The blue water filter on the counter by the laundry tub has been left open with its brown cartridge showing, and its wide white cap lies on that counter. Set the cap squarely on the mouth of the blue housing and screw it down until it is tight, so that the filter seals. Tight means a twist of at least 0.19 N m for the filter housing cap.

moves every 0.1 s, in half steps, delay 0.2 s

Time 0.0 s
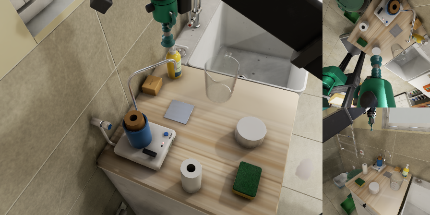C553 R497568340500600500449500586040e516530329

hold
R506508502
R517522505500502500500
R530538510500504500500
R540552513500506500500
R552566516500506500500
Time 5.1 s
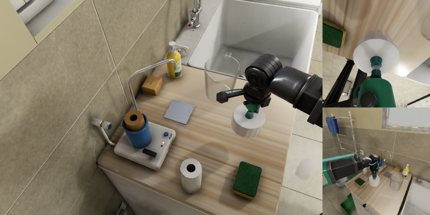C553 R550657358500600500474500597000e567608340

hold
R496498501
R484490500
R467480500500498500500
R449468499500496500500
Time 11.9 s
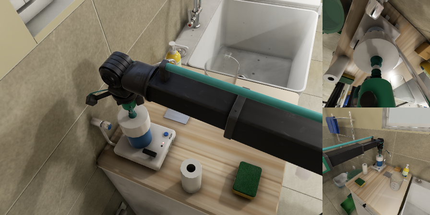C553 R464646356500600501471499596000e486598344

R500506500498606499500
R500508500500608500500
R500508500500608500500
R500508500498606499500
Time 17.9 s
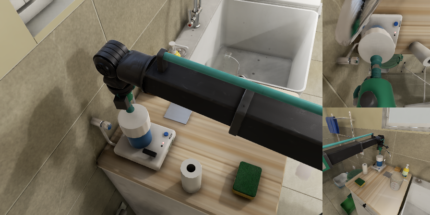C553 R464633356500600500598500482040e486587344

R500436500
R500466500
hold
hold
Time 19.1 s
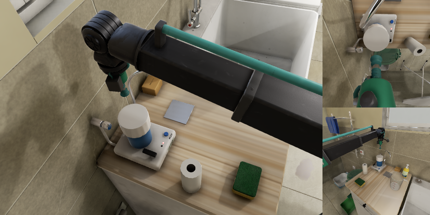C553 R464620356500600500598499482040e485575345

done
